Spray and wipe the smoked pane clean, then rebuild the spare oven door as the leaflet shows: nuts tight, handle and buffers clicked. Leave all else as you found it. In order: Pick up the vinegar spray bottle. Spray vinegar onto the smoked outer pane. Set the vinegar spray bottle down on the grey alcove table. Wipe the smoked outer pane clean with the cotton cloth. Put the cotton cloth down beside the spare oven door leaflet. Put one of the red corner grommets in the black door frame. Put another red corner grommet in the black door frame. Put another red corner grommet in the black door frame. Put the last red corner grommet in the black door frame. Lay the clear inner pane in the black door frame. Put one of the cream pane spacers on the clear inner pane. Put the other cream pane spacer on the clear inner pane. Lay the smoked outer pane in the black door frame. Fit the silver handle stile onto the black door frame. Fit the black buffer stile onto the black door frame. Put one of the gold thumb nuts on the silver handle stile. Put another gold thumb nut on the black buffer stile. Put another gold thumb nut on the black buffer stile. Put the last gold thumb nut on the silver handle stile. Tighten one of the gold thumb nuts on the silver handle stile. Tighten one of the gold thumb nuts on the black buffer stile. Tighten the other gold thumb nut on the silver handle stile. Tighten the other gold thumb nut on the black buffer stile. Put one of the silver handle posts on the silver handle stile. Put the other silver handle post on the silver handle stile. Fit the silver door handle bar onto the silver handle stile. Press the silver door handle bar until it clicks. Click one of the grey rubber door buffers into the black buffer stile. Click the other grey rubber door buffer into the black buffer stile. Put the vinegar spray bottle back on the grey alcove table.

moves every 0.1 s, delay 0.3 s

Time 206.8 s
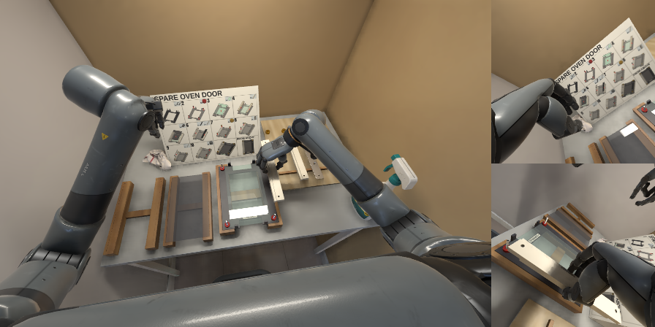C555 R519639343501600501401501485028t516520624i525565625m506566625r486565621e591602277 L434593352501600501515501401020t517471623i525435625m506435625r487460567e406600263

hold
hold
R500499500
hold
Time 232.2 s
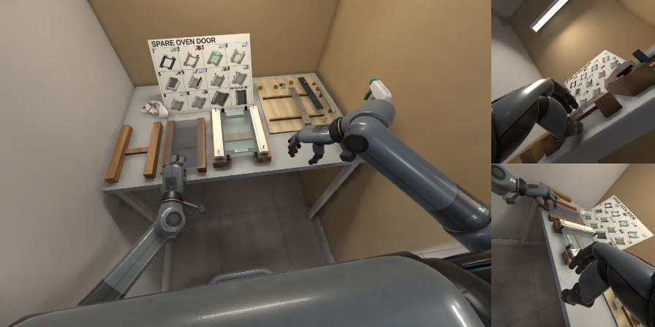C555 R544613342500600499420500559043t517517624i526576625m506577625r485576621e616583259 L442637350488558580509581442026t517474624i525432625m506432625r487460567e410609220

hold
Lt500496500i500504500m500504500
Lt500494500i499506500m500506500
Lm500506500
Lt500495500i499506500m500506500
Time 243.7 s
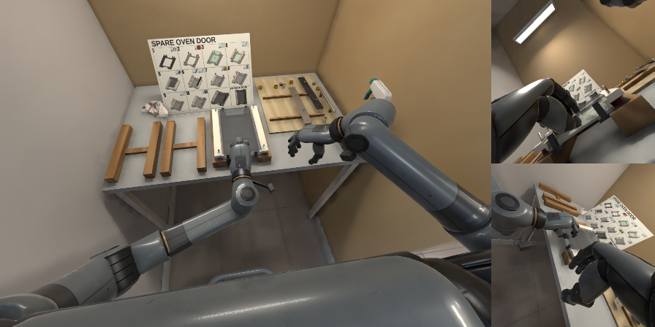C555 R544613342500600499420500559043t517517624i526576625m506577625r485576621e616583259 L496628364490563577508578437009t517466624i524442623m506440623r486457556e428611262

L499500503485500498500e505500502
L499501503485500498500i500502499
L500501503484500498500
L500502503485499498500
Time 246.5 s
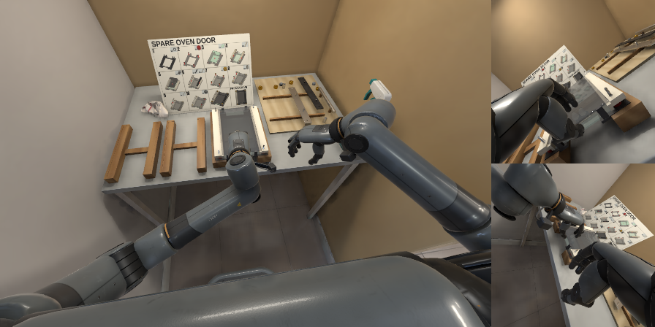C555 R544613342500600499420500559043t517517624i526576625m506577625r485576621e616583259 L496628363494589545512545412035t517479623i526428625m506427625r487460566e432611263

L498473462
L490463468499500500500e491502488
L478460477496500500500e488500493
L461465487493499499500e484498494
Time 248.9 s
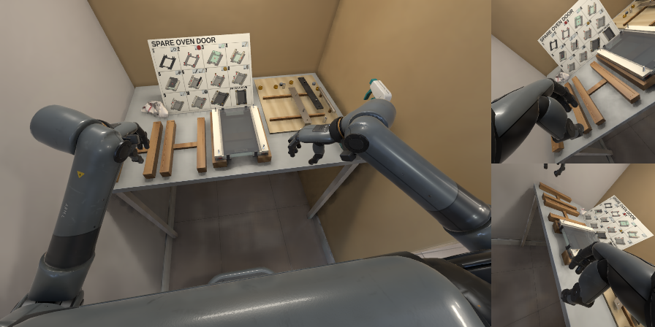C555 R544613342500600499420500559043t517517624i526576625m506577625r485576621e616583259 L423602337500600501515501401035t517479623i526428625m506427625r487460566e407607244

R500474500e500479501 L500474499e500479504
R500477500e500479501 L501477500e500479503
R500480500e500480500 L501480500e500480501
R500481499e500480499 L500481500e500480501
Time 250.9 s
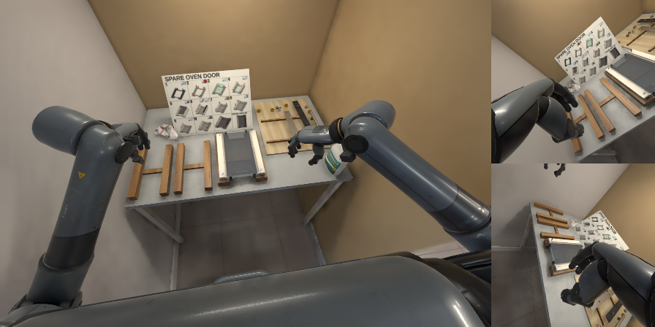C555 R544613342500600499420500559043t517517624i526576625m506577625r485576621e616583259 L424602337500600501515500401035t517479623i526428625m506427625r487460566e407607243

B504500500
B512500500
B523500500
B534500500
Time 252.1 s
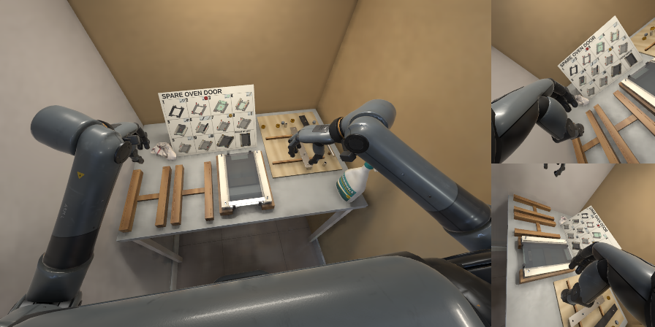C555 R544613342500600499420500559043t517517624i526576625m506577625r485576621e616583259 L424602337500600501515501401035t517479623i526428625m506427625r487460566e407607243

R500499499 B556500500
B549500500
B540500500
B531500500
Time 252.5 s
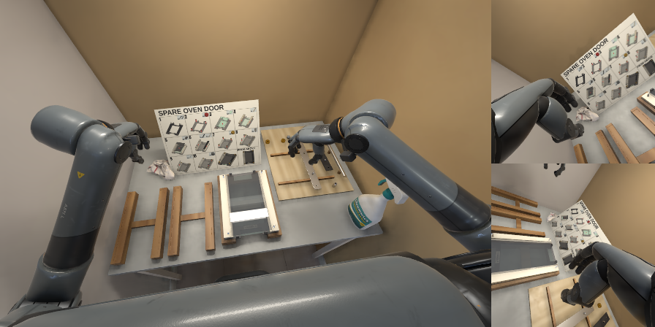C555 R544613342500600499420500559043t517517624i526576625m506577625r485576621e616583258 L424602337500600500515500401035t517479623i526428625m506427625r487460566e407607243

B520500500
B509500500
hold
hold
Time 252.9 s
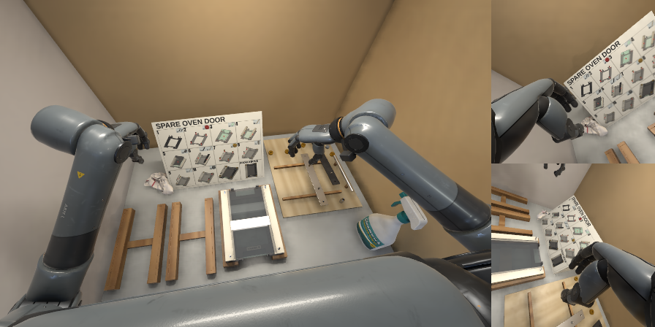C555 R544613341500600499419501559043t517517624i526576625m506577625r485576621e616583258 L424602337500600500515500401035t517479623i526428625m506427625r487460566e407607242

hold
hold
hold
Ri500501500
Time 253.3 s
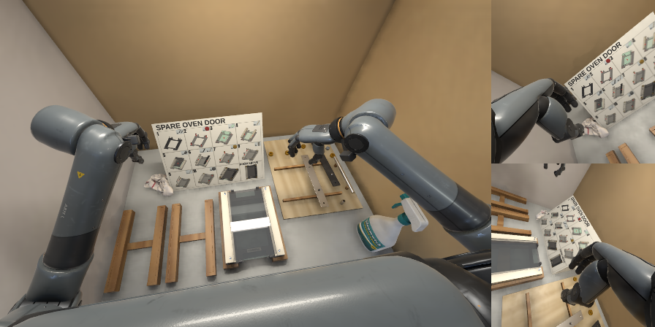C555 R544613342500600499420500559043t517517624i526576625m506577625r485576621e616583260 L424602337500600501515501401035t517479623i526428625m506427625r487460566e407607244

Rt500495501i501507502m500492496r500497499
Rt500485501i502517502m500476482r502480490
Rt500476500i502524500m500472467r502466470
Rt500476497i502520497m500477457r502469454
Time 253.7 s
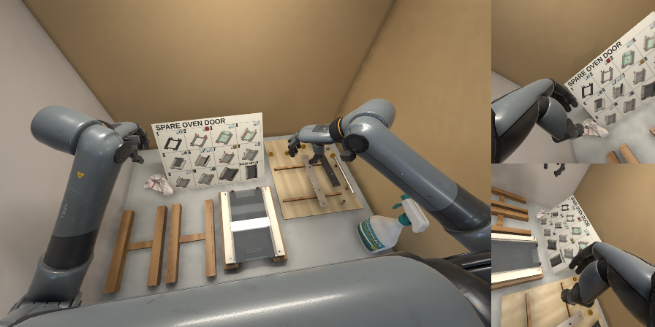C555 R544613342500600499420500559044t517516624i526579625m506575624r485576621e616583259 L424602337500600501515501401035t517479623i526428625m506427625r487460566e407607243

Rt500484497i501512497m500489472r501484460
Rm500497485r500498479
Rm500500495r500499493
Rr500500496
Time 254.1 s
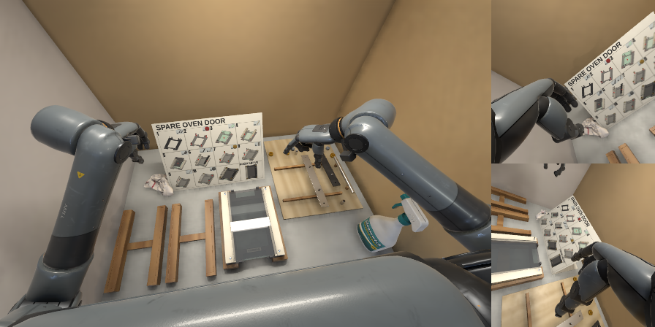C555 R544613342500600499420500559068t517489622i529603624m506544581r487540576e616583259 L424602337500600501515501401035t517479623i526428625m506427625r487460566e407607243

Rm500500498r500500496
R501502501500503500500t500504501i499491501
R504505502500510500500t500510502i499485502
R507511503500519500500t500510501i499485498
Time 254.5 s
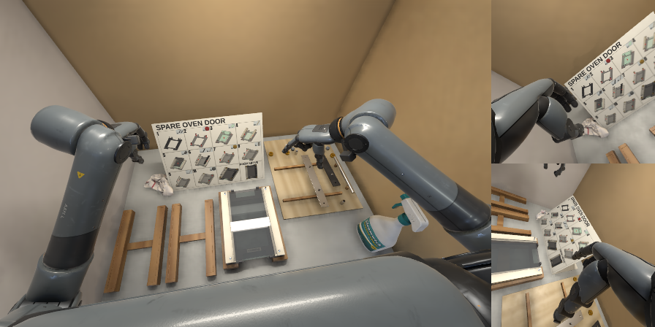C555 R544613342500600499420500559071t517487622i529605624m506544576r487540568e616583259 L424602337500600501515501401035t517479623i526428625m506427625r487460566e407607243

R511518505500530500500t500511500i499488492
R513522507500538500500t500510495i499489486
R515524508500542500500t500513489i499489487
R516526509501545499500t500513485i500496493
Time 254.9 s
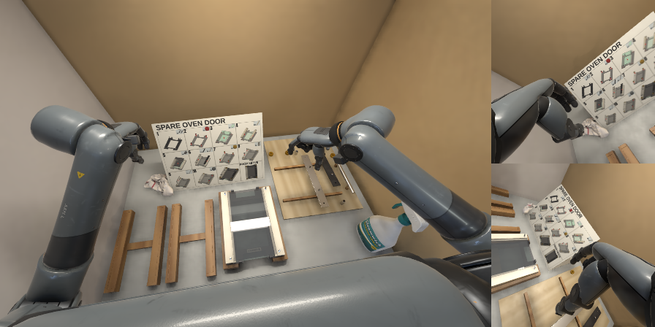C555 R547618344500600499440501580050t517499624i527587622m506544575r487540567e614587254 L424602337500600501515501401035t517479623i526428625m506427625r487460566e407607243

R516527509501545499500t500511488i500496497
R515526509500545499500t500501501i500498498
R516526509500545499500t500497502i500500499
R516525510501545499500t500499500i500499500
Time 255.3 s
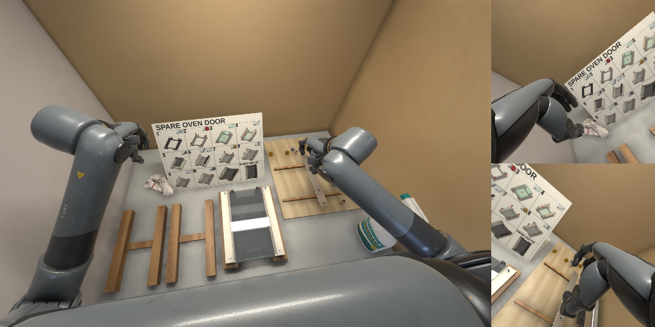C555 R554629348499600499501501600029t517515610i527577610m506544575r487540567e604599250 L424602337500600501515501401035t517479623i526428625m506427625r487460566e407607243

R516526509500545499500t501507496i500494499m500500498r500500498
R516527509500546499500t501514495i499487496m500500497r500500497
R516526509500546499500t500500497i500501500m500500501r500500501
R517527510500543499500t499498499i500505502m500500502r500500502e466508527
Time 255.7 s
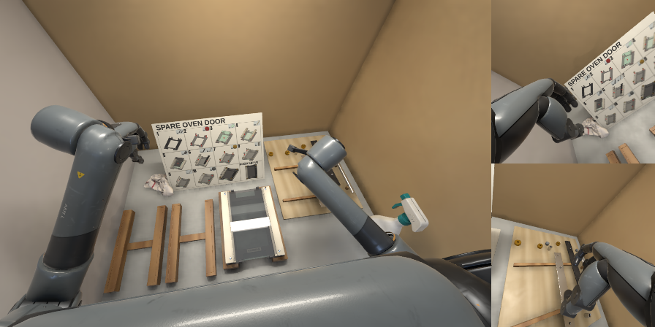C555 R561640352498600500564501577027t517515610i527574609m506544574r487540566e588610254 L424602337500600501515501401035t517479623i526428625m506427625r487460566e407607243

R520529511500540499500e472503529
R521529512500533499500
R518524510500523500500i500501500
R513516506500514500500
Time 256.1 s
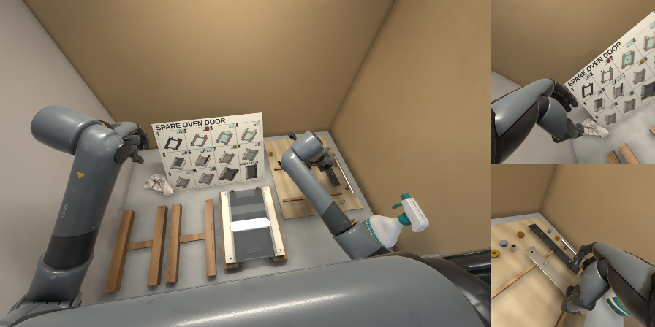C555 R569652357499600500598501522024t517518608i526574609m506544575r487540567e573614265 L424602337500600501515501401035t517479623i526428625m506427625r487460566e407607243

R506507502
hold
hold
hold
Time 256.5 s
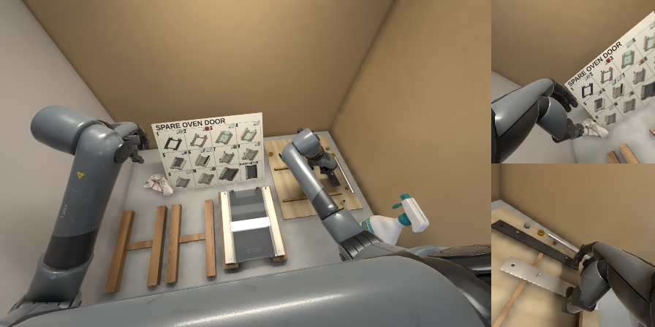C555 R575660359499600500600501498025t517518608i527575609m506544575r487540567e568614271 L424602337500600501515501401035t517479623i526428625m506427625r487460566e407607243

hold
R501512500
R501525499500500499500
R501529498
R501526498
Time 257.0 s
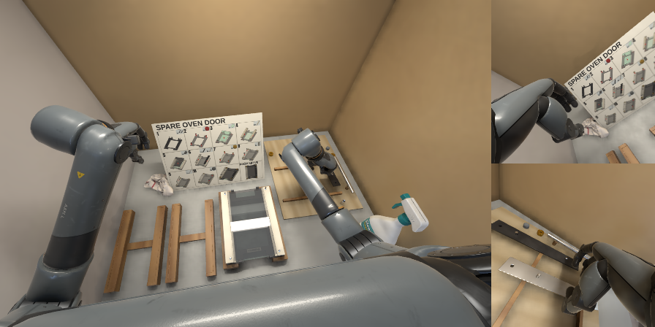C555 R575660360499600501600501499025t517518608i527575609m506544575r487540567e568614271 L424602337500600501515501401035t517479623i526428625m506427625r487460566e407607243

R500521499
R500515500
R500508500
hold
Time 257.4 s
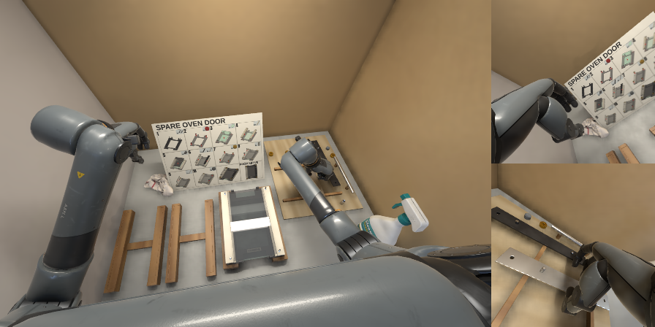C555 R575672359500600500600500499025t517518608i527575609m506544575r487540567e567614271 L424602337500600501515501401035t517479623i526428625m506427625r487460566e407607243

hold
hold
R500501500
R500503500
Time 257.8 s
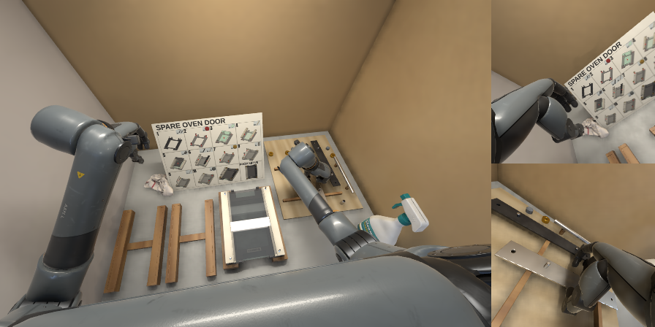C555 R575675359500600500600500499025t517518608i527575609m506544575r487540567e566614271 L424602337500600501515501401035t517479623i526428625m506427625r487460566e407607243

R499504500
R500504500
R500503500
R500504500
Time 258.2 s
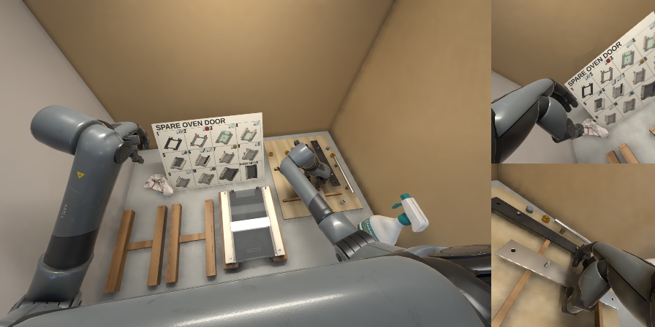C555 R575676359500600500600500499025t517518608i527575609m506544575r487540567e566614271 L424602337500600501515501401035t517479623i526428625m506427625r487460566e407607243

hold
hold
hold
Rt500505500i499495500
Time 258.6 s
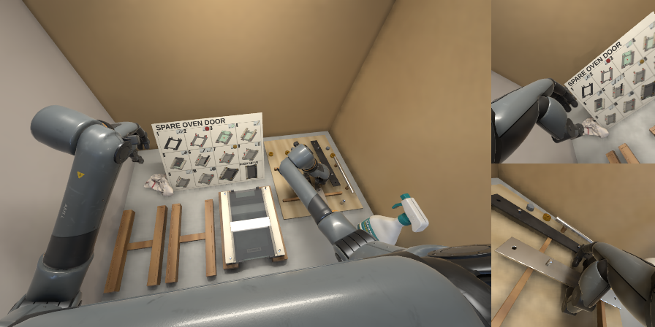C555 R575678359500600500600500499025t517518608i527575609m506544575r487540567e566614272 L424602337500600501515501401035t517479623i526428625m506427625r487460566e407607243

hold
Ri499495500
Rt500501500i499495500
Rt500497500i499495500
Rt500498500i500499500
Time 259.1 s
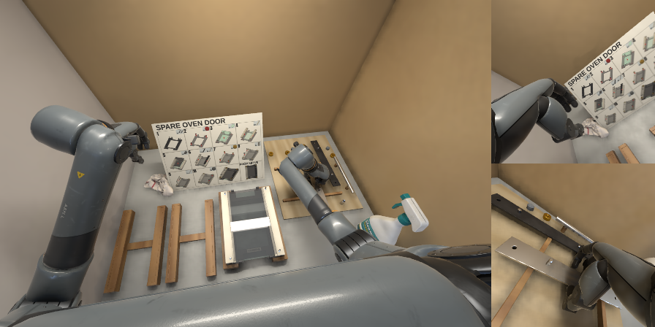C555 R575678359500600500600500499019t517522608i526570609m506544575r487540567e566614272 L424602337500600501515501401035t517479623i526428625m506427625r487460566e407607243

Rt501502499i500499499m500500499r500500499
Rt501505499i500497498m500500497r500500497
Rt501506498i500495497
Rm500500497r500500497
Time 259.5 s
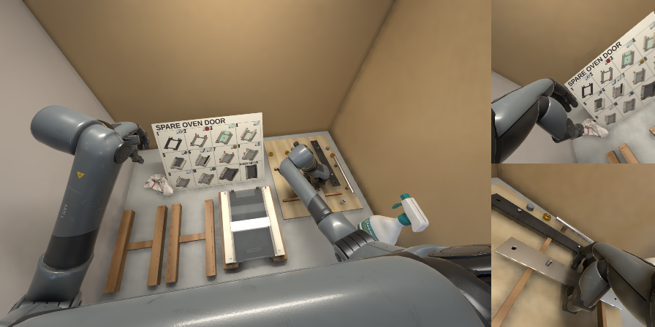C555 R575678359500600500600500499019t517520608i526568609m506544575r487540567e566614272 L424602337500600501515501401035t517479623i526428625m506427625r487460566e407607243

Rt500506499i499493498m500500497r500500497
Rt500503500i500496500m500500497r500500497
Rm500500497r500500497
Rm500500497
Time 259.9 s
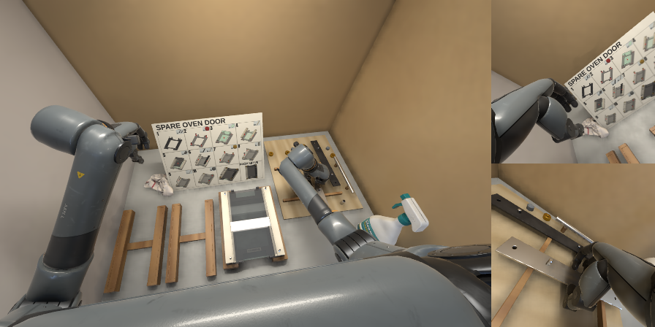C555 R575678359500600501600500499016t517523607i526567608m506544571r487540563e566614272 L424602337500600501515501401035t517479623i526428625m506427625r487460566e407607243

hold
hold
R501491500
R500478500
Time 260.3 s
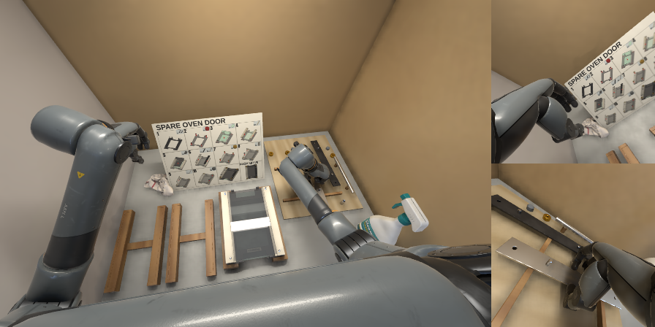C555 R575677359500600501600500499016t517523608i526567609m506544567r487540560e566614272 L424602337500600501515501401035t517479623i526428625m506427625r487460566e407607243

R500462501e508499499
R499451501500499499500t501503498i500495498r500501499
R493452497500494499500t501506498i500492497m500500499
R486461493500487500500m500501498r500501498
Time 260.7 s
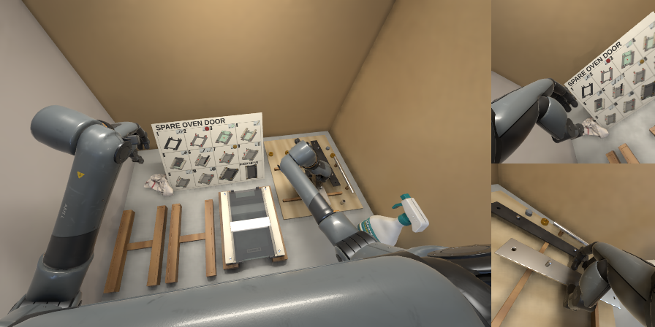C555 R575668359500600501600500499015t517523608i526567609m506544567r487540560e567614270 L424602337500600501515501401035t517479623i526428625m506427625r487460566e407607243

R475477486500477500500
R465490481500468500500m500501498r500501498e518502470
R459497477499463500500e522499468
R457499476499461500500e523496470
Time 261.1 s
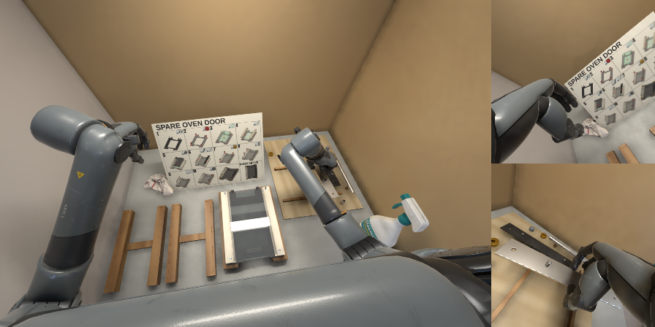C555 R569652356500600501598499519016t517523608i526567609m506545565r487542558e571615265 L424602337500600501515501401035t517479623i526428625m506427625r487460566e407607243

R456500477500460500500e525493473
R456500477500460501500e526491478
R456500477500460501500e525489484
R456501477500460501500e525488490
